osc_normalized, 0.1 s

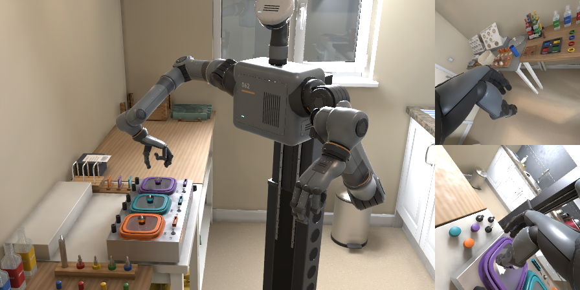R 242 -434 1017, 2 11 -99, -88 47 3, 53, tips 17 10 124, 27 80 125, 6 80 125, -13 40 66. L 455 436 1239, 0 -1 -100, -100 -1 0, 36, tips 17 -20 124, 26 -73 124, 6 -73 124, -13 -40 67. Base. Camera 1254 956 1767, -65 -67 -36, -72 69 1

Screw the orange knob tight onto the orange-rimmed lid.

[-0.015, -0.024, -0.028, -0.012, 0.000, -0.043, 0.01, 0.000, -0.032, -0.002, 0.000, 0.006, -0.001, 0.000, 0.000, 0.000, 0.000, 0.000, 0.000, 0.000, 0.000, 0.000, 0.000, 0.000, 0.000, 0.24, 0.000, 0.000, 0.000, 0.000, 0.000, 0.000, 0.000, 0.000, 0.000, 0.000, 0.000, 0.000, 0.000, 0.000, 0.000]
